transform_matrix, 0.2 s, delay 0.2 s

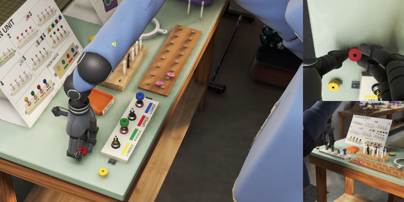R 603 319 884, 0 0 -100, 23 -97 0, 16, tips 0 -20 177, 15 19 178, -15 18 178. Base. Camera -86 1071 2071, 37 -62 -69, -82 -56 6
matrix: 0.973 0.230 -0.005 0.603 0.230 -0.973 -0.003 0.319 -0.005 0.002 -1.000 0.884; gripper: 0.016; thumb: 0.000 -0.020 0.177; index: 0.015 0.019 0.178; middle: -0.015 0.018 0.178
base: 0.000 0.000 0.000

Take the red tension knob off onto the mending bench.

matrix: 0.973 0.232 -0.003 0.603 0.232 -0.973 -0.001 0.319 -0.003 0.001 -1.000 0.881; gripper: 0.001; thumb: 0.000 -0.014 0.175; index: 0.015 0.013 0.175; middle: -0.015 0.014 0.177
